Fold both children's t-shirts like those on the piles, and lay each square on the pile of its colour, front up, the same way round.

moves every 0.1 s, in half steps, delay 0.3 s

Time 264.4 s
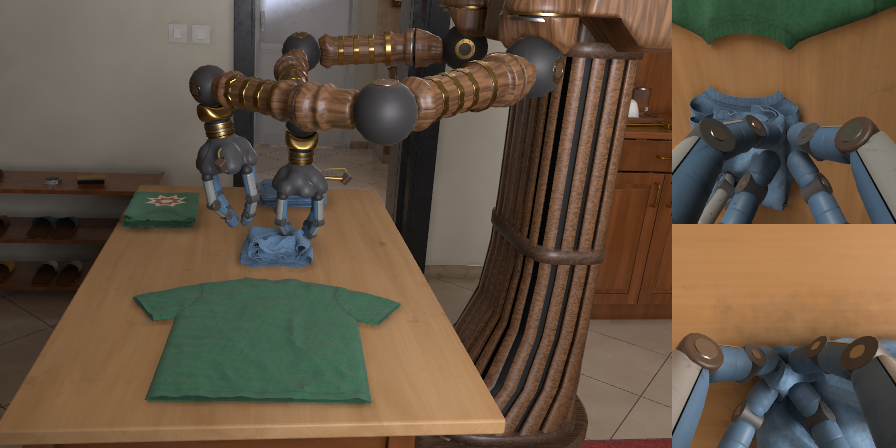C519 R489634636500600500436500423020t500479676i519500676m500518674r480499675e485536736 L458610596521598502437515424016t500518679i518500679m500482679r483500679e528541533

Rt500514492m500480488r522501487
R502506496i479501486r522501486
Rt500514492i478501486m500480487
R500506496
hold
Rm500479487
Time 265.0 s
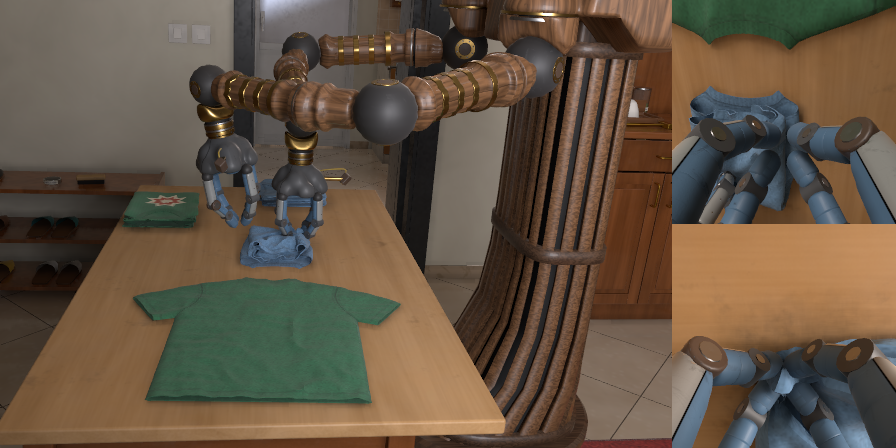C519 R489634636500600500436500423011t500484675i515499674m500515673r484499674e485536735 L458610596521598502437515424016t500518679i518500679m500482679r483500679e528541533

R500508496t500514491
hold
R501506494
Rr523501486
hold
hold
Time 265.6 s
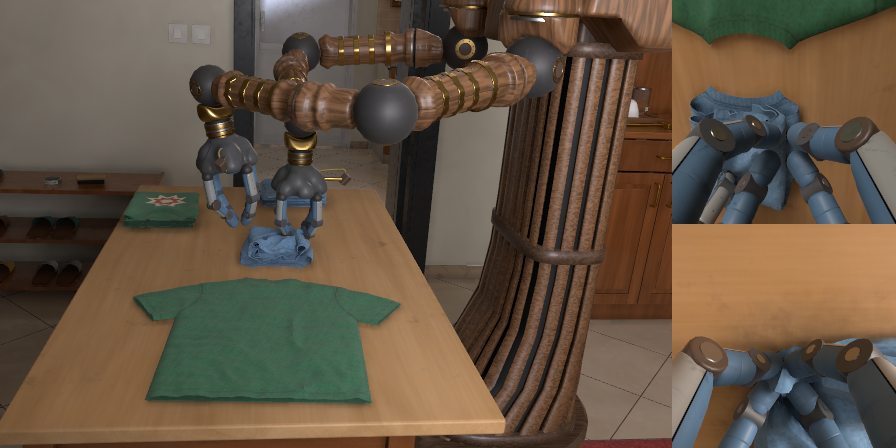C519 R488634635500600500436500423011t500484675i515499674m500515673r484499674e485536735 L458610596521598502437515424016t500518679i518500679m500482679r483500679e528541533

hold
Rt500515491
hold
Rr523501485
hold
Ri477501485
hold
R502506498500500504500 L510502503504500500500
R502504498499500512500 L521506512510500501500
R504502496498500520500 L529508515512500501500
R504500496498500522500 L529510517512500501500
R504500498498500522500 L527512516512500499500
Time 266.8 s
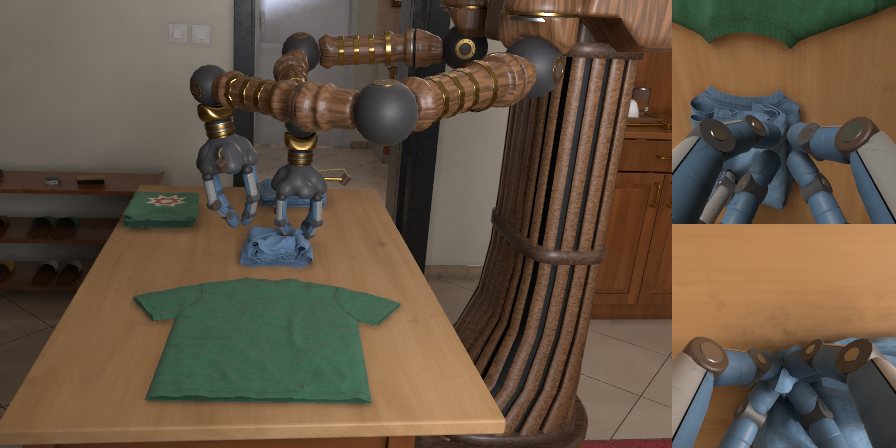C519 R488634635499600500436499423011t500484675i515499674m500515673r484499674e485536734 L459610597521598503436516424016t500518679i518500679m500482679r483500679e528541532

R502502500498500522500 L525514514512500499500
R504500500498500522500 L523516514512500499500
R504498498498500524500e499484484 L521518512512500499500
R504500498498500526500m500478486 L519518512512500501500
R504500498500500526500 L517522512510500501500
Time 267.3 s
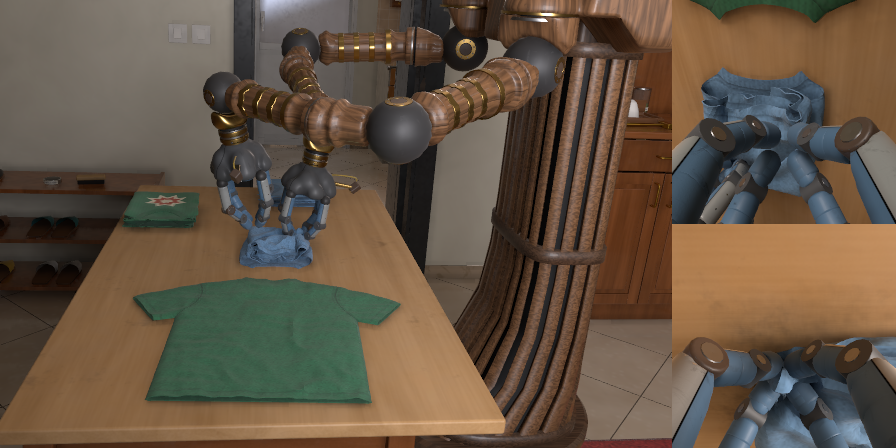C519 R488633635482598498437487423011t500485675i515499674m500515674r484499674e484533733 L465612602520597512436523426016t500518679i518500679m500482679r483500679e534548528

R504500498500500526500 L515528509510500501500
R504500498498500528500e501492472 L515534509512500501500e515526493
R506500499498500526500 L515534509512500501500
R504498498498500522500 L513532509512498501500
R504500498498500518500 L509528507510498501500
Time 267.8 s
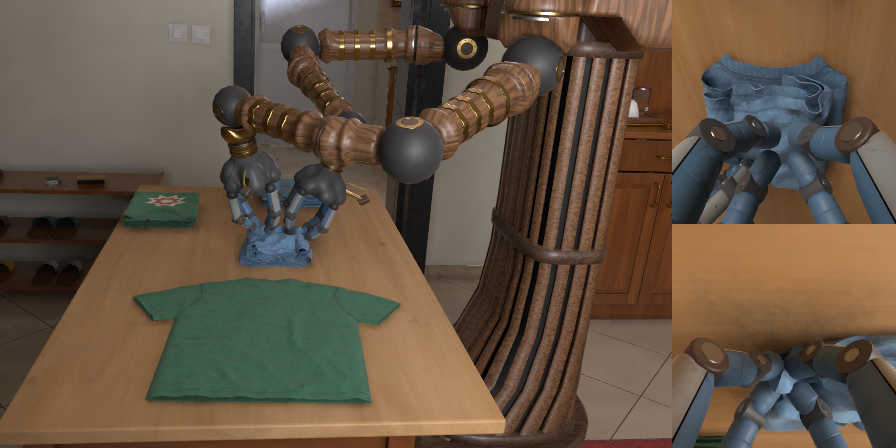C519 R488632635457590496443470424010t500485675i514499674m500515674r484499675e484531727 L470618606520595523436531429016t500518679i518500679m500482679r483500679e539556526

R504502498499500512500 L506524505506500501500
R502502498501500506500 L502518500
L497512494498500502500
L489508489494500503500
L481506484491498505500
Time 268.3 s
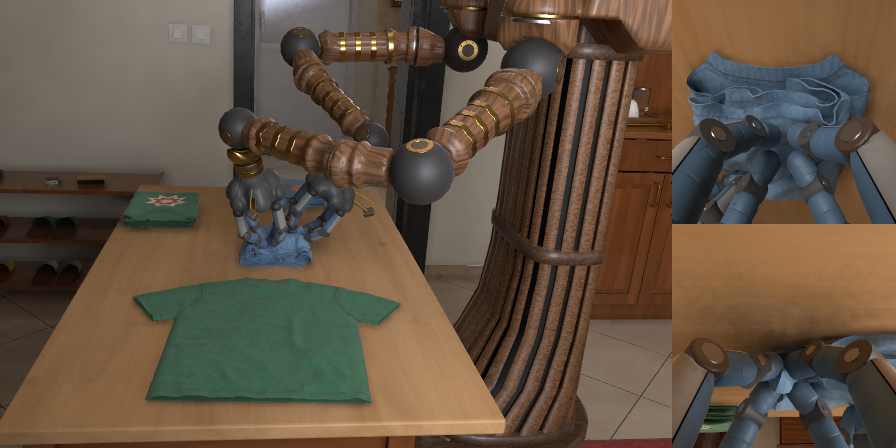C519 R488631635441581494450458425010t500485675i514499674m500515674r484500675e485532721 L473626609519593532436537432016t500518679i518500679m500482679r483500679e544564525

L478504480490498505500
L476504480488498505500
L478506480488498505500e477472508
L480506480488500505500
L480506482487500507500
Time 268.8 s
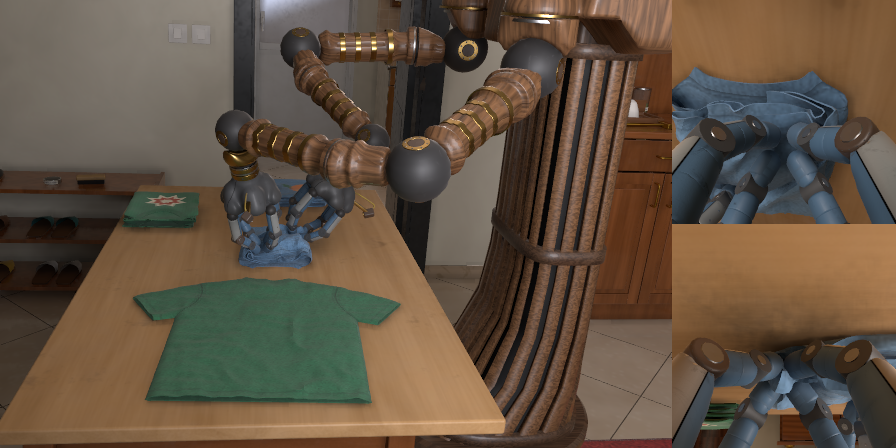C519 R488631635441580494450458424010t500485675i514499674m500515674r484500675e485532720 L469628606516595527436531430016t500518679i518500679m500482679r483500679e542563526

L480508482485498507500
L482506482487498507500
L483504484488500505500
L485498489490500503500t500501500i501500500m500499500r498500500
L487488493492500501500
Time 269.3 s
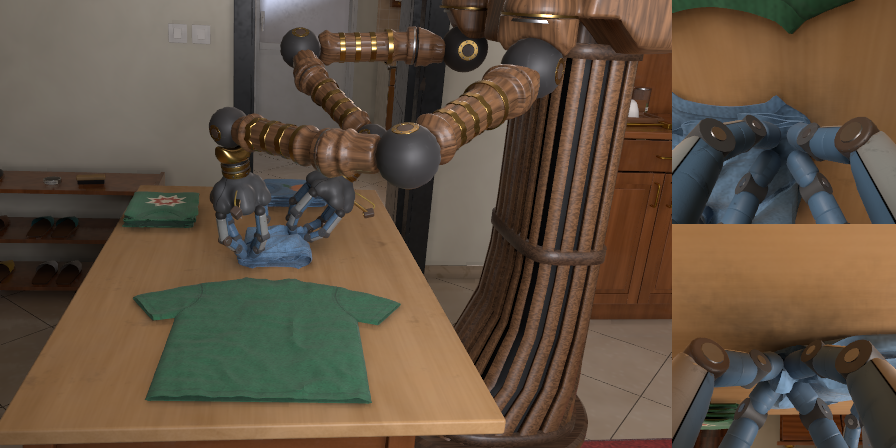C519 R488631635441580494450458424010t500485675i514499674m500515674r484500675e485532720 L462630600512598515436519426015t500518679i518500679m500482679r483500679e537557528

L491476493492500501500t500504500i504500500m500496500r496500500
L493464493492500499500
L494460495494500499500t500504500i504500500m500496500r496500500
L496466496496500500500t500504500i504500500m500496500r496500500e483464507
L498476496e488472505
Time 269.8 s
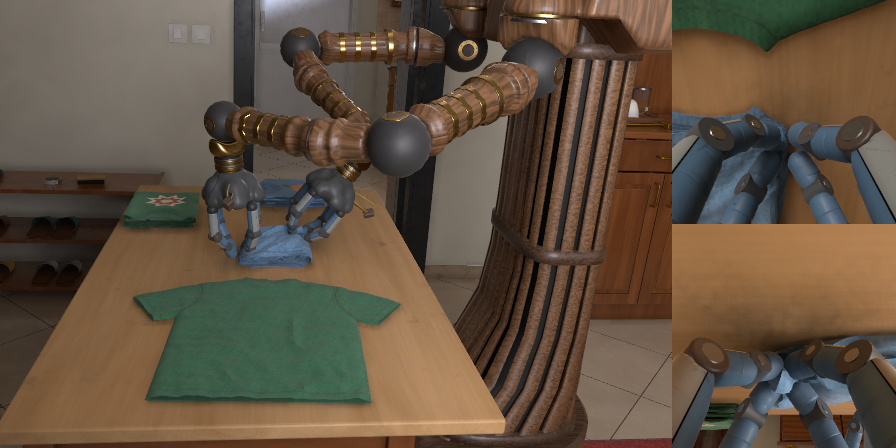C519 R488632635441580494450458424010t500485675i514499674m500515674r484500675e485532720 L457628597510599505435510424018t500519679i519500679m500481679r481500679e534553530

L500490498498500500500
hold
hold
hold
hold
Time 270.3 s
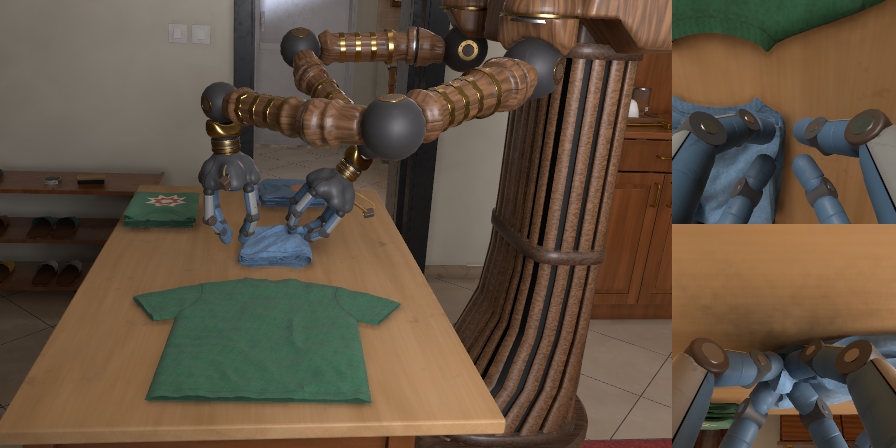C519 R488631635441580494450458424010t500485675i514499674m500515674r484500675e485532720 L456619597510599501435508424029t500525679i524500679m500476679r476500679e531546530

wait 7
L505492516t500505500i505500500m500495500r495500500
L505482537500500502500t500502500i502500500m500498500r498500500
L506482545500500504500t500506500i507500500m500493500r493500500
L506486545t500501500i502500500m500498500r498500500
L506490543500500504500t500505500i505500500m500495500r495500500
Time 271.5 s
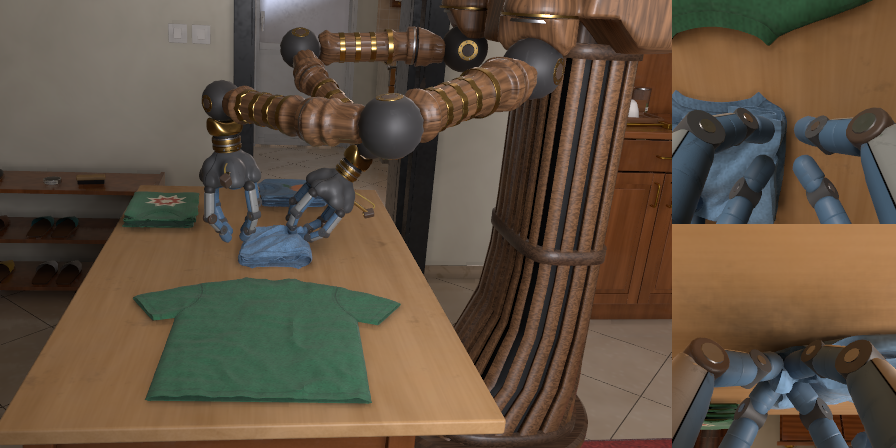C519 R488631635441580494450458424010t500485675i514499674m500515674r484500675e485532720 L456618599510600501435507424033t500527679i526500679m500474679r474500679e530546531

L508494543
L508496543500500504500i503500500m500497500r497500500e480494522
L508498545502500504500e480492522
L512502547502500504500e480496524
L514508549500500504500e480502526
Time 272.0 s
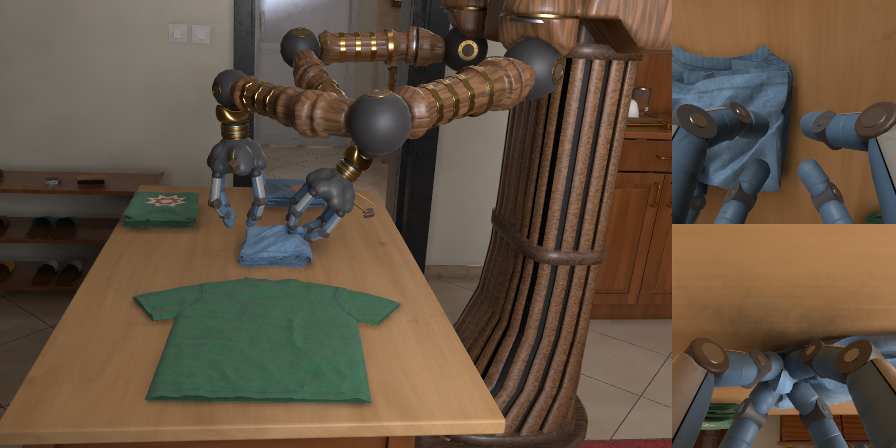C519 R488631635441580494450458424010t500485675i514499674m500515674r484500675e485532720 L457615612507600500435505424044t500533679i532500679m500468679r468500679e526546536

L513512551499500506500e479506528
L513516551501500506500e482506526
L512518543502502504500
L511518533500500504500
L510520521
